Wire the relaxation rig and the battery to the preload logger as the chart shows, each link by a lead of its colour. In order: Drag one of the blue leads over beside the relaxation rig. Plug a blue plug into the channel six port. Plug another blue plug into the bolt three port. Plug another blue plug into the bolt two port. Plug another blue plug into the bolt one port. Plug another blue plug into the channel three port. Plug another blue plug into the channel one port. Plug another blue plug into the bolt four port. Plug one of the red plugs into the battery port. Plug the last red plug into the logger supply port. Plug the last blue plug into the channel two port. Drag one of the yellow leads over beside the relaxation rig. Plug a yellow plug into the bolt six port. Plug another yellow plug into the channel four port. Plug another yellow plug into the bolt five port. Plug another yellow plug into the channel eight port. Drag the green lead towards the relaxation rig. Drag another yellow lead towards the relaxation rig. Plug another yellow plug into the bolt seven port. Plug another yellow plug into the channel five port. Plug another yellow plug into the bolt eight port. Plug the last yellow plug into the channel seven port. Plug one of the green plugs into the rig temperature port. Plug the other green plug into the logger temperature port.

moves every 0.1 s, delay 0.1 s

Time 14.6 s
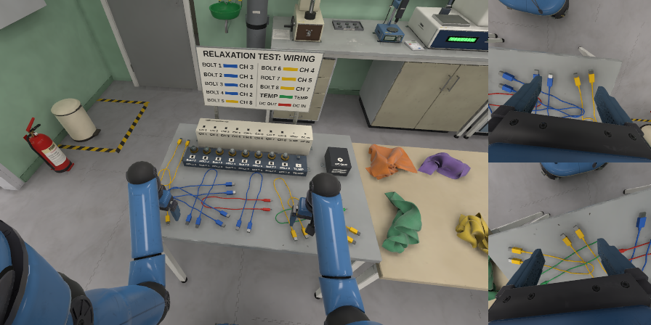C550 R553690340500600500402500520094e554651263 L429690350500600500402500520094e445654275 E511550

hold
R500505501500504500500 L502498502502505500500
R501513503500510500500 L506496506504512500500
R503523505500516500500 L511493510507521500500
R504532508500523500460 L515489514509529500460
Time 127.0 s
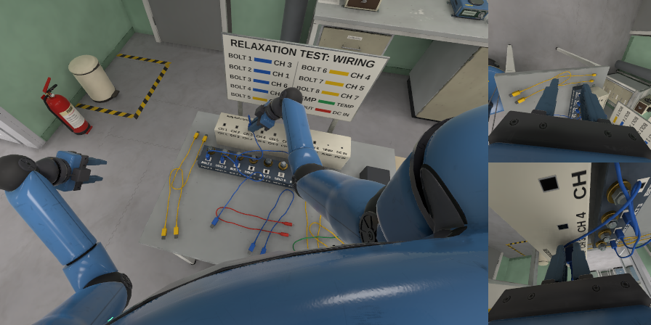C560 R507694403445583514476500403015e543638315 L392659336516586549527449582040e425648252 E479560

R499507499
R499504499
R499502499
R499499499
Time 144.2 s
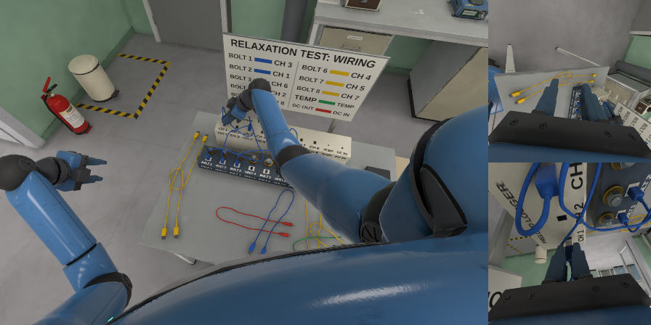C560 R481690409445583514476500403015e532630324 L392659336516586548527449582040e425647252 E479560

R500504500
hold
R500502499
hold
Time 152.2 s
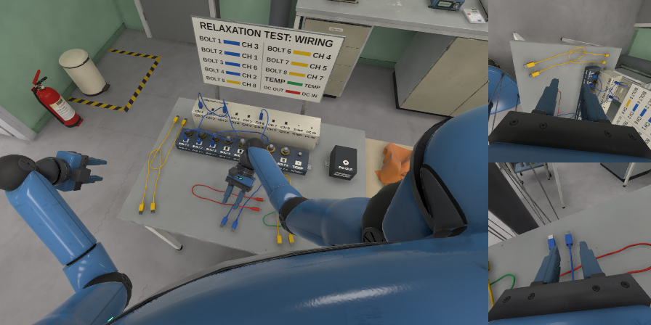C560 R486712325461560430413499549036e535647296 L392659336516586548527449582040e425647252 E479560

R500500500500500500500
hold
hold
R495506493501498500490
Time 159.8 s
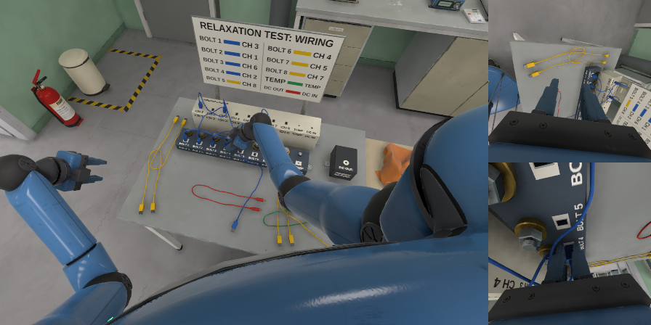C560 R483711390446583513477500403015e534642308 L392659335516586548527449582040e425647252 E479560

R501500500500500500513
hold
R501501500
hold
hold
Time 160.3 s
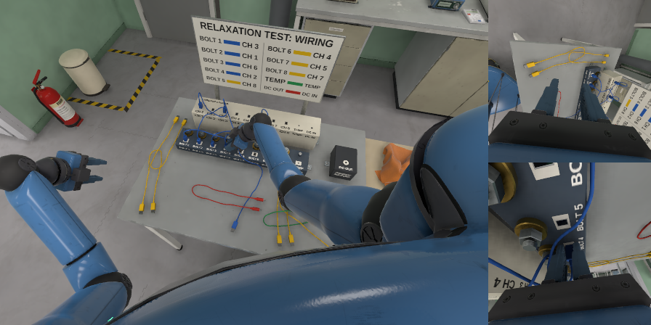C560 R483712391446583513476500403015e534641308 L392659336516586548527449582040e425648252 E479560

hold
hold
hold
R507488500
R514475498
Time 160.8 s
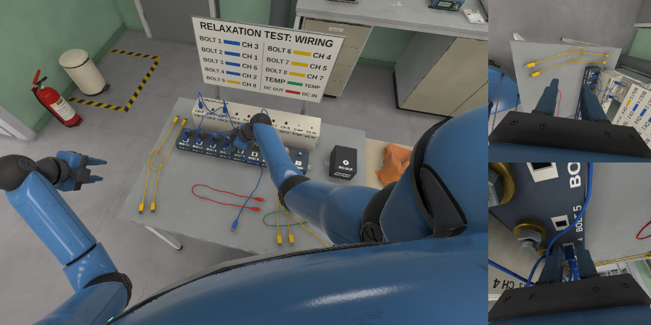C560 R483712391446583513477500403027e534642308 L392659336516586549527449582040e425648252 E479560

R520462491500498495500
R524452482499497488508
R524449473499496480500
R523454466500495473500
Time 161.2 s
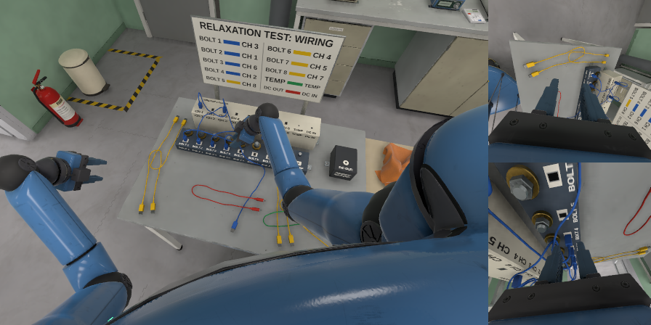C560 R491696386453587512479502402028e537645301 L392659335516586548527449582040e425647252 E479560

R527468461500495468500
R532484459500495465500
R538505462500495463500
R544523466499495463500
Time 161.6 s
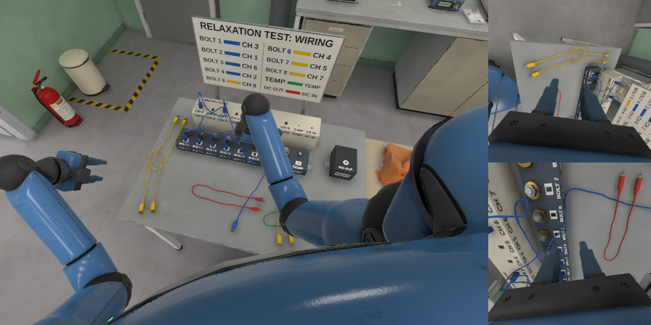C560 R503682370495599511489510401036e535648293 L392659336516586548527449582040e425647252 E479560

R547531470497495465500
R547533474496495465500
R548534475495495465500
R547532476495495467500
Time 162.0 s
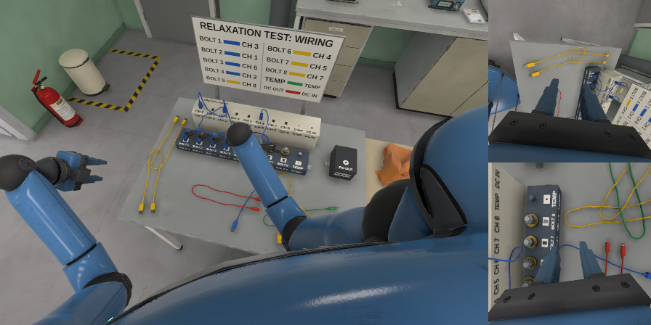C560 R523694357546588509501510400036e535651283 L392659336516586548527449582040e425647252 E479560

R540526480496495472500
R530519484497495479500
R517510491498497488500
hold
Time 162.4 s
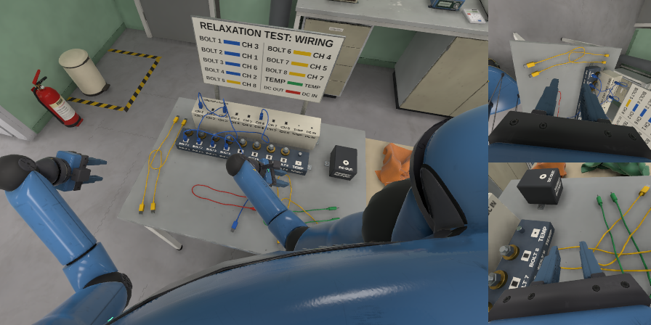C560 R540706348578562509511501401036e538652277 L392659336516586548527449582040e425647252 E479560

hold
hold
B501503498
R500500499 B503510493
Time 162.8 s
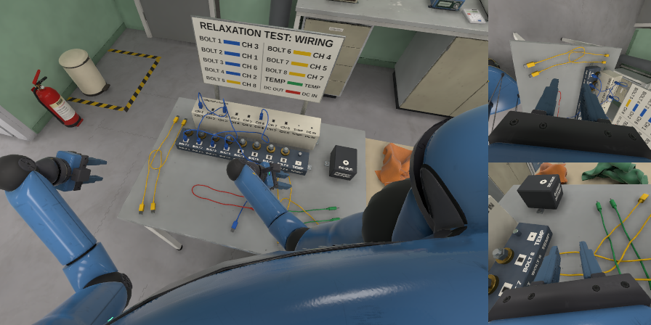C560 R542706347580559509512500401036e538652277 L392659336516586548527449582040e425647252 E479560

B507522486
B512533480
B516542474
B519550469
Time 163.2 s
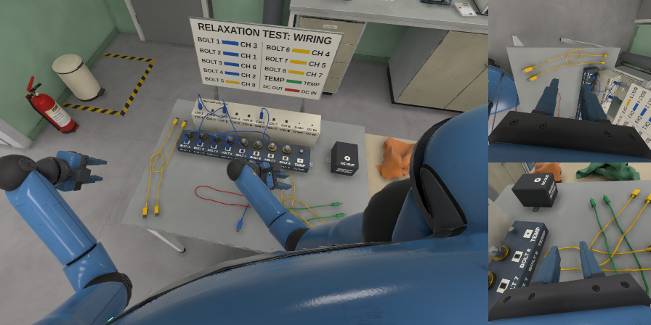C560 R541707347579560509512500401036e537652278 L391658336515586549527449582040e425648252 E479560

B521556465
B522558463
B522558462
B522557463
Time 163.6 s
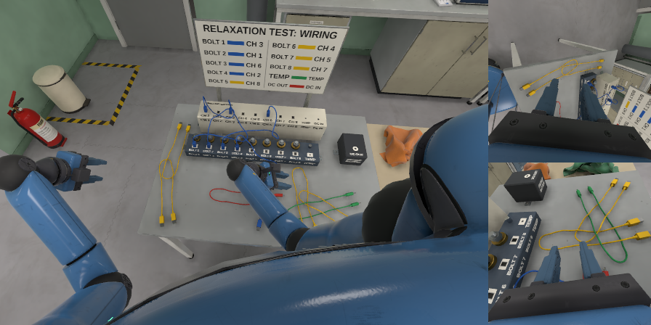C560 R542706347580559509512500401036e541652278 L392659336516586549527449582040e429648251 E479560

B521554465
B518547469
B514539475
B511531481
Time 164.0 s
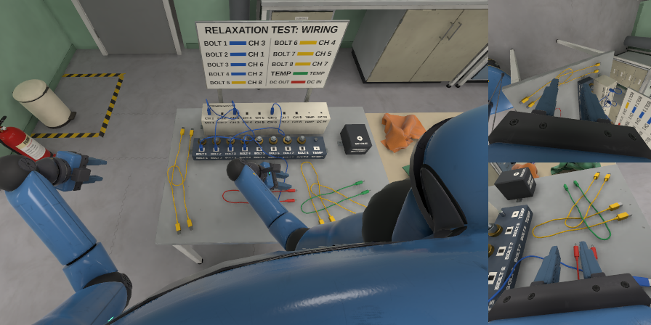C560 R542706347580559509512500401036e541652277 L392659336516586548527449582040e429647251 E479560

B507520487
B503508494
hold
hold
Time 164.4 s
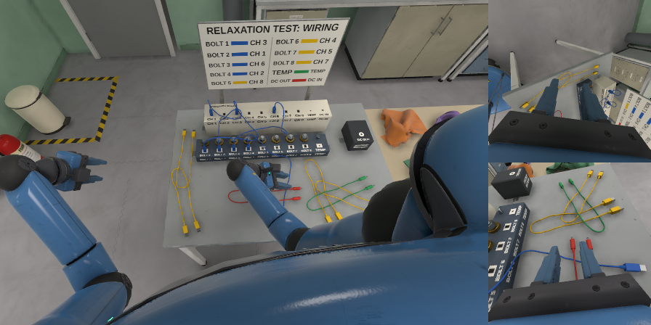C560 R542706347580559509512500401036e539652277 L392659336516586548527449582040e427647252 E479560

hold
hold
hold
R498499500
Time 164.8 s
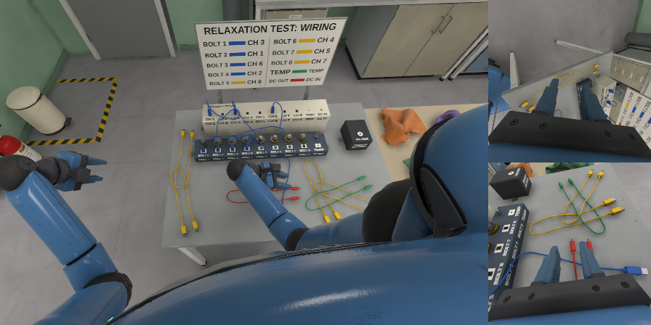C560 R542706347580560509512500401036e537652277 L391659336515586548527449582040e425647252 E479560

hold
hold
hold
R501507499
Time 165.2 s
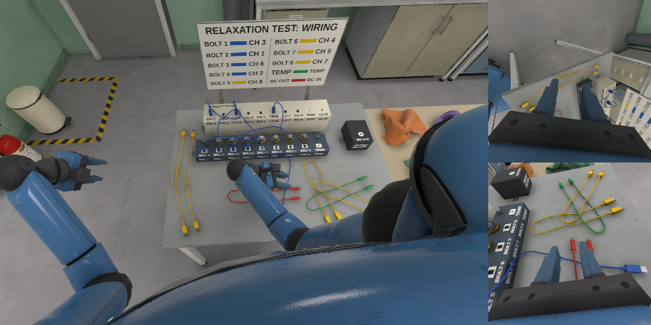C560 R542706347580560509512500401036e538652277 L392659336516586548527449582040e425648252 E479560

R499513497500501500500
R498513497
R499511498
hold
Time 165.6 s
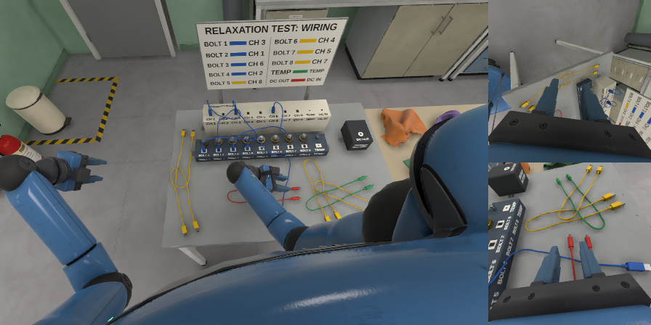C560 R542711346580559508511500401036e537652278 L392659336516586548527449582040e425648252 E479560

R501502499
hold
hold
R508507502501501499487
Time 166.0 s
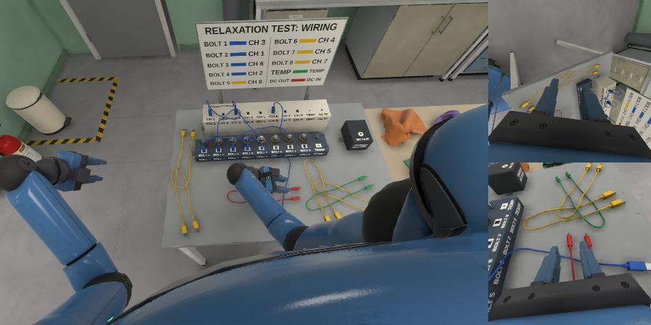C560 R542712346580560508511500401036e537652278 L392659336516586548527449582040e425647252 E479560

R517514503501502497500
R521516503
R520515503
R516512501
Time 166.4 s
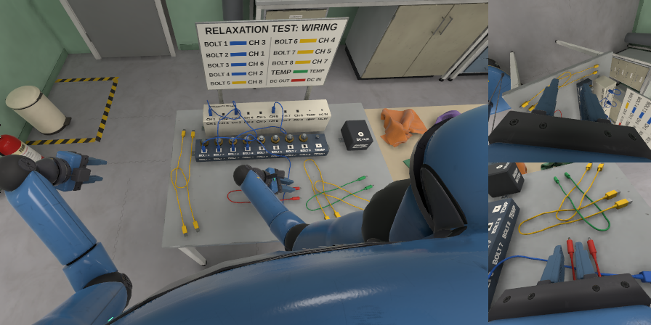C560 R549718347582557507509500400023e537652279 L392659335516586548527449582040e425648252 E479560

R511508500
R506504500
hold
hold
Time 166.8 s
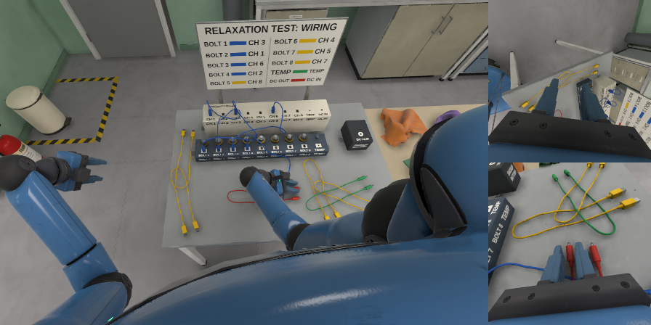C560 R553721347582557507509500400023e538652280 L392659336516586548527449582040e425647252 E479560

R500500500500500500477
R500500500
hold
hold
hold
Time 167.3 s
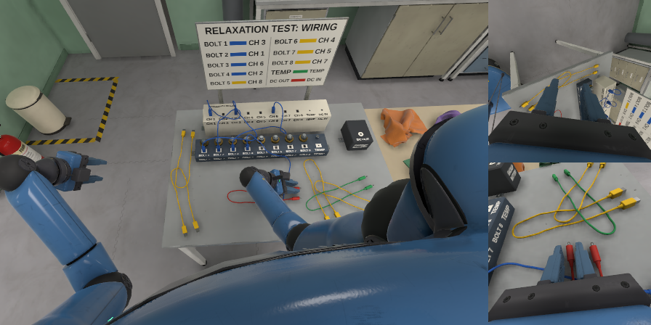C560 R553721347582557507509500400017e538652280 L392659336516586548527449582040e425647252 E479560

hold
hold
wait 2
R500486500
R502472502502501501500
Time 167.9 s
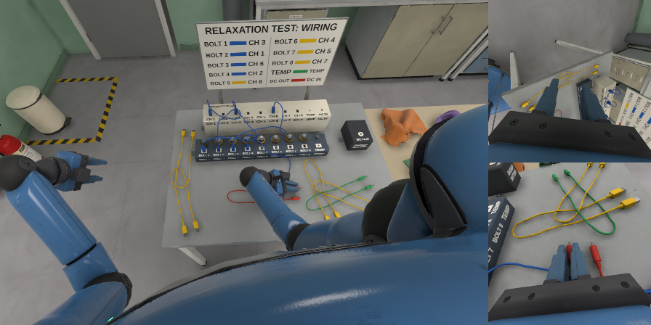C560 R553721347582557507509500400011e538652280 L392659336516586548527449582040e425647252 E479560

R514469510508510508500
R527470519515520515500
R534475525518524519500
R537481528519525520500
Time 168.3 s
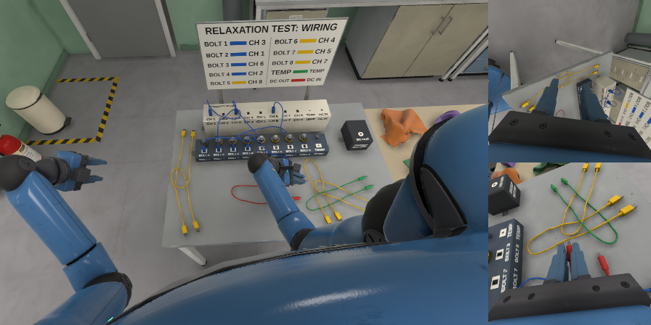C560 R559709352574567503493513401011e542652277 L392659336516586549527449582040e425648252 E479560

R539484530519525520500
R541484532518525520500
R542483533518524521500
R544482535518523521500
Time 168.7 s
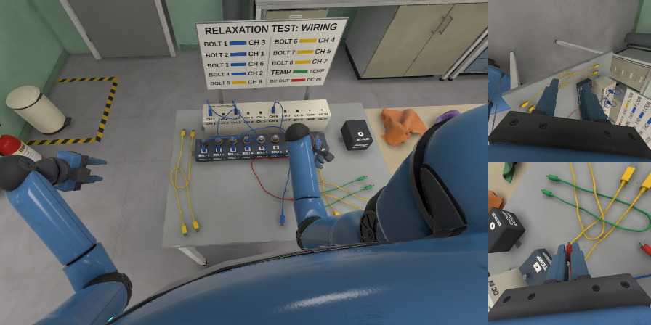C560 R576701365550586500450530419011e546651285 L392659335516586548527449582040e425648252 E479560

R545483536517522521500
R546484536517521520500
R547485537519520520500
R548487537521519520500
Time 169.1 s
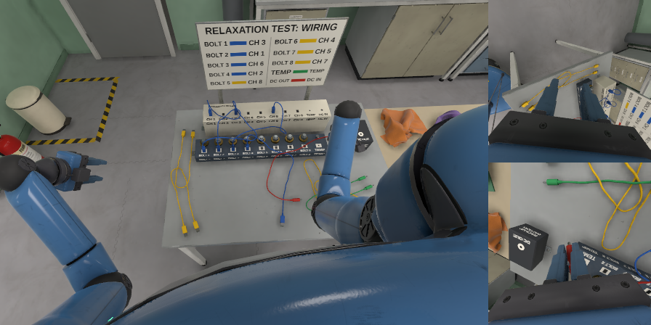C560 R596694381522597512417525450011e557646299 L392659336516586548527449582040e425648252 E479560

R549491537523518520500
R547496535524517519500
R540507529522515515500
R530517521517512511500
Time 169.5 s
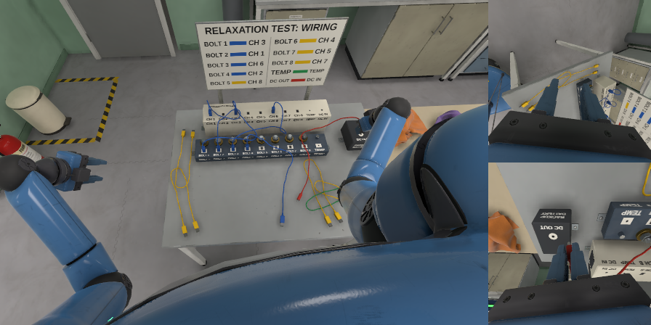C560 R618690397500591542402508482011e573638306 L392659335516586548527449582040e425648252 E479560

R515521511510507506500
R502520503
R497514499
hold
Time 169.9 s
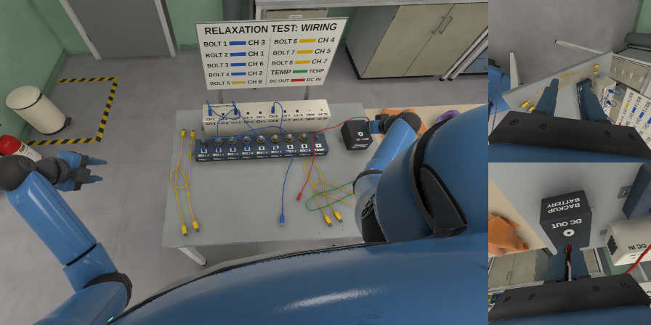C560 R627698403496582556400499495011e579635308 L391659335516586548527449582040e425648252 E479560

hold
hold
hold
hold
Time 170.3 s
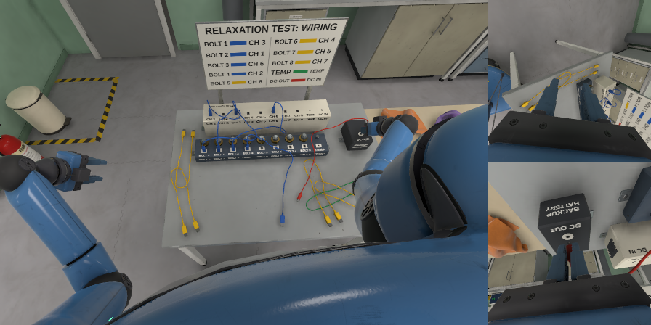C560 R626699403497583556400500494011e580635308 L392659336516586548527449582040e425647252 E479560

R499500500
R499500501
R499500500
hold
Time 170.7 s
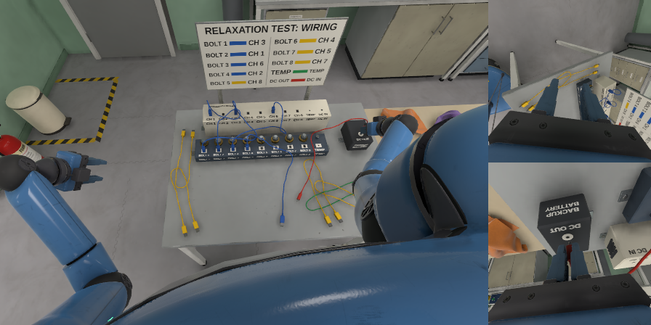C560 R626699403497583556400500494011e579635308 L392659336516586548527449582040e425648252 E479560

hold
hold
R501501500
R501503499
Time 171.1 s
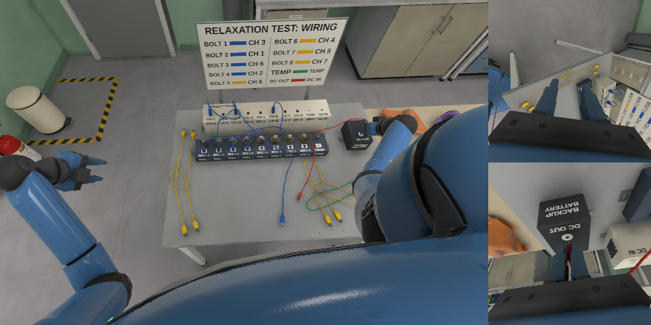C560 R626699403497583556400500494011e579635308 L392659336516586548527449582040e425647252 E479560

R501504499
R501505499
R501505500
R500505500
